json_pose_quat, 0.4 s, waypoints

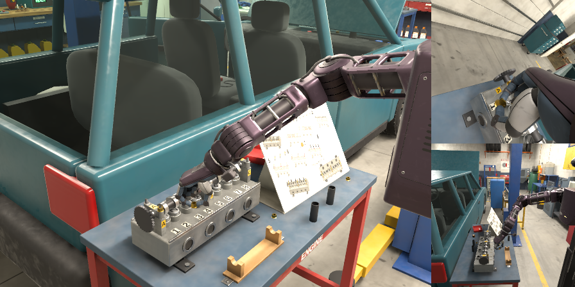R 551 -14 1004, 1 0 -100, 85 52 1, 4, tips 15 25 90, 16 47 92, 5 37 56, -8 35 50, -18 34 45. Base. Camera -31 616 1559, 58 -70 -41, -77 -64 2
{"arm": {"position": [0.551, -0.014, 1.004], "rotation": [0.007, 0.489, 0.872, 0.002], "gripper": 0.004, "thumb": [0.015, 0.025, 0.090], "index": [0.016, 0.047, 0.092], "middle": [0.005, 0.037, 0.056], "ring": [-0.008, 0.035, 0.050], "little": [-0.018, 0.034, 0.045]}, "base": [0.000, 0.000, 0.000]}

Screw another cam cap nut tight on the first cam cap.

{"arm": {"position": [0.558, -0.018, 1.000], "rotation": [0.003, 0.489, 0.872, 0.002], "gripper": 0.000, "thumb": [0.015, 0.027, 0.089], "index": [0.017, 0.041, 0.089], "middle": [0.005, 0.038, 0.056], "ring": [-0.008, 0.034, 0.050]}, "base": [0.081, -0.050, 0.000]}
